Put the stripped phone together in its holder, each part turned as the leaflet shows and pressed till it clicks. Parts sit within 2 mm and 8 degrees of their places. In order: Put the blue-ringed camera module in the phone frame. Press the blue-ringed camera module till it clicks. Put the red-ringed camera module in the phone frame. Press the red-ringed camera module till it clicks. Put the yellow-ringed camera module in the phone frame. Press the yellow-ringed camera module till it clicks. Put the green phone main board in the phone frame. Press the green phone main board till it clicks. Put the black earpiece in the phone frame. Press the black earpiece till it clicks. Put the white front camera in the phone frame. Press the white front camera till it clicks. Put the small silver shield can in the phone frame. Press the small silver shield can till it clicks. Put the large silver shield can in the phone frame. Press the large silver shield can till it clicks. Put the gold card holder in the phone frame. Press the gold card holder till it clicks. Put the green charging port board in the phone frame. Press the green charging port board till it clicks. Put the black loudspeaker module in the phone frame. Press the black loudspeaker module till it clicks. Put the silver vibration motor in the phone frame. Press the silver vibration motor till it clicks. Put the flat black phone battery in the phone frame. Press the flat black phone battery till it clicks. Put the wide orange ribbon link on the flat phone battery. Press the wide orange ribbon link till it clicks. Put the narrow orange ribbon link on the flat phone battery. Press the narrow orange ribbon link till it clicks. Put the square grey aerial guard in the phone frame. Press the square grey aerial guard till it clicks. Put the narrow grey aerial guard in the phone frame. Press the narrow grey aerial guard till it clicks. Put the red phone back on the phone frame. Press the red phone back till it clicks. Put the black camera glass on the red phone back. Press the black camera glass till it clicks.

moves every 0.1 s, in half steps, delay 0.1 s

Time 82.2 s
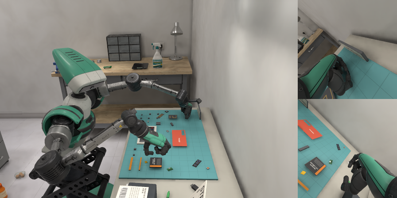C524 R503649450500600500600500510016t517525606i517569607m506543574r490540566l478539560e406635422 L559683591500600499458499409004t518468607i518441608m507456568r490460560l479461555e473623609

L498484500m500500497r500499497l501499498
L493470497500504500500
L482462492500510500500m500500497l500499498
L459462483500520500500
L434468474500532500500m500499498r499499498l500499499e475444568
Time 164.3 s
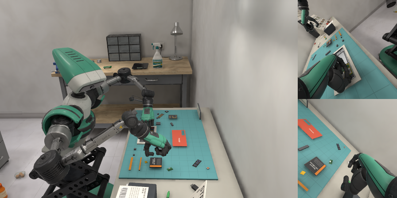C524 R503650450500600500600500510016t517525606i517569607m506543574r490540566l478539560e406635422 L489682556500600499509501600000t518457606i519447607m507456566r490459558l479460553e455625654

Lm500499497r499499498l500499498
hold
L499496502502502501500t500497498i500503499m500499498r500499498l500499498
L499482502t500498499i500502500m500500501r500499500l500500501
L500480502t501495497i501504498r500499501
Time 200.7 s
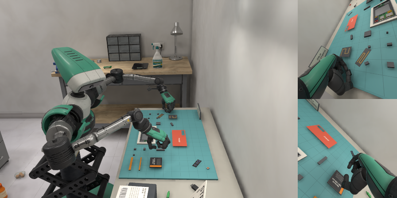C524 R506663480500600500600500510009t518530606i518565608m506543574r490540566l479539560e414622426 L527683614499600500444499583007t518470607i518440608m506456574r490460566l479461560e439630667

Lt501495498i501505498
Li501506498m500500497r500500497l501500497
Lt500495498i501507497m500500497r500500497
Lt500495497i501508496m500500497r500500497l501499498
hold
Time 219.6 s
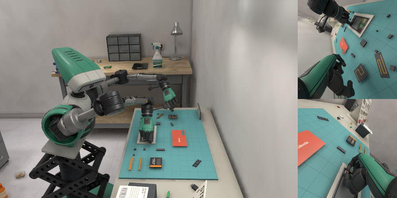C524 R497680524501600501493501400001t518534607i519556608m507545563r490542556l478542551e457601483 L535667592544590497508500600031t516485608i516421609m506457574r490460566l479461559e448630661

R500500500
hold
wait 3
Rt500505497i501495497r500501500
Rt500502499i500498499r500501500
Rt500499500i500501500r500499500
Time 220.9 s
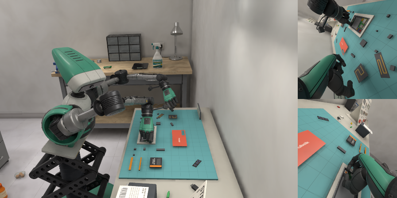C524 R497680524501600501493501400005t517531607i518558608m507545563r490542556l478542551e457602483 L535667592543590497508500600031t516485608i516421609m506457574r490460566l479461559e448630661

Ri500502500
R500496500
R500494500i500500501
Ri500501500m500499504r500499502l500499501
Rm500499507r500499506l501498505
Rm500499507r500499506l500499504
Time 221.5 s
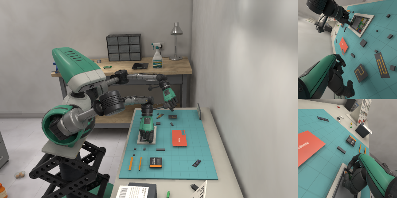C524 R497680524501600501493501400005t517532607i518560608m507544565r490541557l478541551e456601483 L535667592544590497508500600031t516485608i516421609m506457574r490460566l479461559e448630661

Rt500501500m500500506l500500504
R498498500500498500500t500503500i500497500m500500505r500500505l500499505
R498494499496490501500t500505500i500495500
R500492498490480500500i500495500r500500503l501499503
R498494500485470499500i501495500
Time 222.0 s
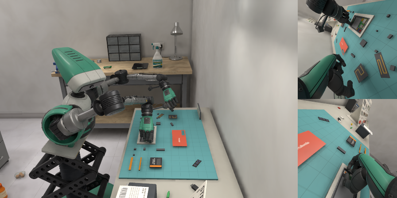C524 R497679524500600499498499400000t517536607i518558608m507543574r490541566l478539559e456600484 L535667592543590497508500600031t516485608i516421609m506457574r490460566l479461559e448630661

R498498500483464498500i501495500
R498500500483468498500t500501500i501495500
R498502499487476497500t500502500
R500504498493484497500t500504499
R498504500496490499500t500505499i500499499
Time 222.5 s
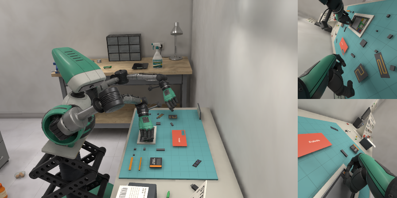C524 R496679523504599486524485404000t517538607i519551609m507543574r490541566l479539560e455598486 L535667592543590497508500600031t516485608i516421609m506457574r490460566l479461559e448630661

R498502500t500501499i500498498r500500499
R498502500t500502499i500497498m500500497r500500497l500501498
Rl500500497
R500500500t501502499m500500497r500500497
Rm500500497r500500497l500500498
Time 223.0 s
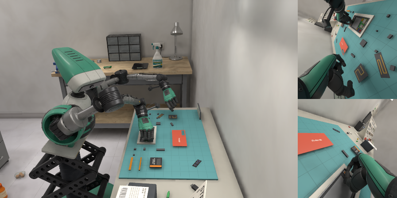C524 R496679523505599484527484405000t517540607i519551608m507543571r490540563l479539557e455598487 L535667592544590497508500600031t516485608i516421609m506457574r490460566l479461559e448630661

Rl500501498
Rm500500498r500501498
hold
R500500500
R500502500
R500506500
R500508500
R500508500
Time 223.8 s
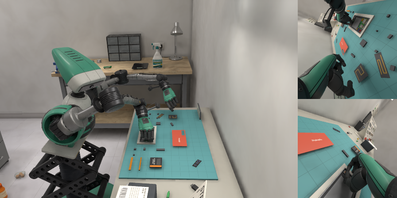C524 R497680523505599485527484405000t518540606i519551608m507543569r490541561l479540555e456599487 L535667592544590497508500600031t516485608i516421609m506457574r490460566l479461559e448630661

R500510500t501503498i501497498
R500514500t501505497i501494497m499500498r500500499l500500499
R500518498t501506497m500500497r500501498l500501498
R500520498m500500497r500500497e502502508
R498524499i501494498m500500497r499501497l500501498e502502508
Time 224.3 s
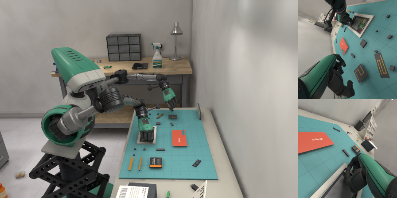C524 R496681523506599485527484405000t517540605i519551606m507544566r490542559l478541554e456599487 L535667592544590497508500600031t516485608i516421609m506457574r490460566l479461559e448630661

R498528499m500501498l500501498e507512504
R498532499m500501498e509516504
R504502499500500500500t501505499r500501499e500500500 L504502499
R501500498500500502500e498496499
hold
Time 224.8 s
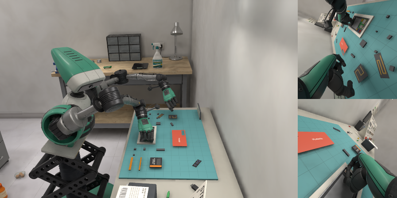C524 R497681523506599485527484405000t517540605i519551607m507545563r490543556l478542551e455599487 L535667592543590497508500600031t516485608i516421609m506457574r490460566l479461559e448630661

hold
R500504500498500500500
hold
R500502498l500500499
R500492498
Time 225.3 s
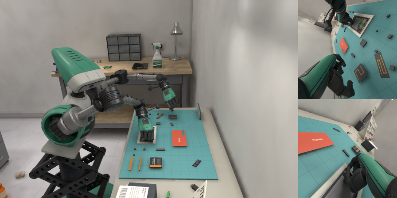C524 R497681523506599485527484405000t517540606i519550607m507545563r490543556l478542551e455598488 L535667592544590497508500600031t516485608i516421609m506457574r490460566l479461559e448630661

R500482498t501503498i501497498m500501498r500501499
R498482499t500501499i500499499m500500501r500499500l501500501
R498492500m500500503r500499502l501499502
Rm500499504r500499503l501499503
Ri500499499m500499503r500499503
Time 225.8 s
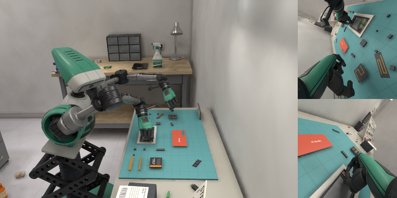C524 R497678523506599485527484405000t517539606i519551607m507545565r490542557l478541552e455597487 L535667592544590497508500600031t516485608i516421609m506457574r490460566l479461559e448630661

R500500500500500502500m500500502l501499502
R500502500m500500502 L500502500
Rr500500501l500500501e501496504 Le500494498
Re499490506 L500502500e497486497
Re498486509 Le497478497
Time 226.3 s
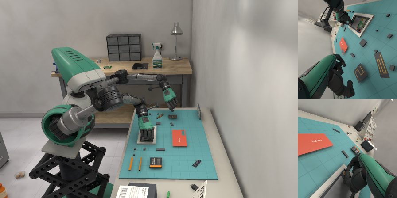C524 R497678523505599485527484405000t517539606i519551607m507544568r490542560l479540555e455596488 L535667592543590496508500600031t516485608i516421609m506457574r490460566l479461559e448628660

R498504499e498486511 L498504499e497478495
Re499482513 Le496474493
Re497478515 Le494468493
Re497482515 Le496470493
Re499484513 Le496474493
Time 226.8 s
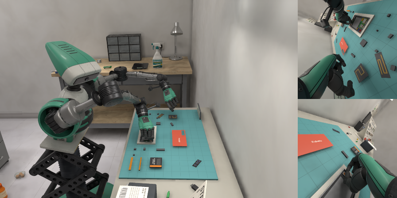C524 R497679523505599485527484405000t517539606i519551607m507544568r490542560l478540555e454592491 L535667592543590497508500600031t516485608i516421609m506457574r490460566l479461559e447621659

Re497482513 Le496472491
R500500500e497482515 Le495468489
Re495482515 Le497468488
Re495482515 L498500500e497470488
R500500500e495484514 L500500500e497472488
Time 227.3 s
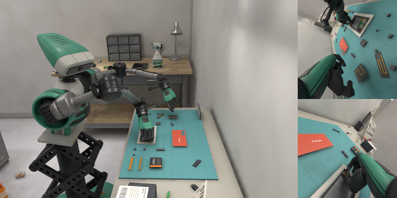C524 R497679523505599484527484405000t517539606i519551607m507544568r490542560l478540555e453587495 L535667592543590497508500600031t516485608i516421609m506457574r490460566l479461559e446613656

R500498500e495484514 Le497474488
Re496488509 L500500500e498480490
R500498500e497490507 Le499484494
R498498500e497494505 Le499488496
Re499496502 L500496500
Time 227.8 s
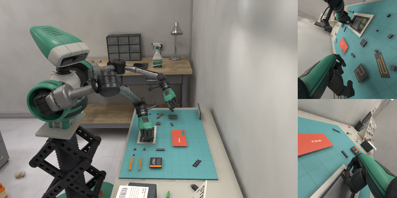C524 R496679523505599484527484405000t517539606i519551607m507544568r490542560l478540555e452584498 L535667592543590497508500600031t516485608i516421609m506457574r490460566l479461559e446607653

hold
R500498500i500498500
L498500500
hold
Rt501502500i501497499
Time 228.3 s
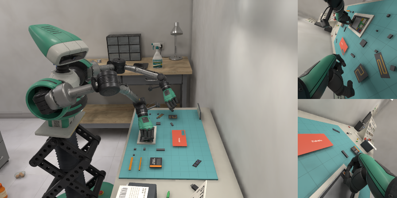C524 R497678523505599485527484405000t517539606i519551608m507544568r490542560l478540555e452584498 L535667592543590497508500600031t516485608i516421609m506457574r490460566l479461559e446607653

hold
R500492498t500498504i499502504m500500501r500499501l501500501
R500484498t501482514i496520514m500500504r500500502l500500502e499496488
R500476492500502500500t498467517i496538516m499500506r500501503e500500475
R502470481502504500500t499469512i497537511m499500502r500500503l500500502e499498463
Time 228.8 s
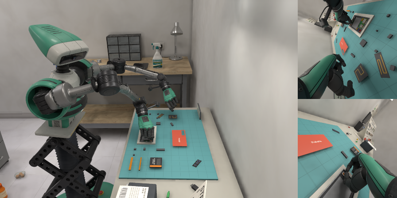C524 R496676523505599485527484405010t518529616i517563619m507544571r490541562l478540556e452583495 L535667592543590497508500600031t516485608i516421609m506457574r490460566l479461559e445606653

R503470470504506499500t499479504m500500503e499502453
R504478464504508501500t499490501i500508500l500500502e497508443
R504484458504508501500r500499501e498514447
R506488455504510501500t499498500l500499501e494510450
R506492455504510501500r500499501e492502459
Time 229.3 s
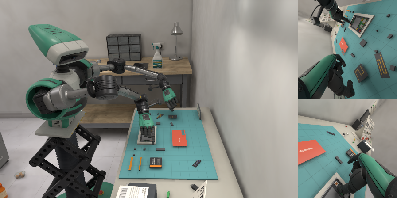C524 R498670514503599488521487403053t516500625i515594626m506544575r490541565l478540559e451585481 L535667592543590497508500600031t516485608i516421609m506457574r490460566l479461559e446607653

R506494455504510501500r500500501e492498467
R504498456504510501500l501500501e490496467
R506498455504510501500
R506498455504510501500
R505500453504510501500
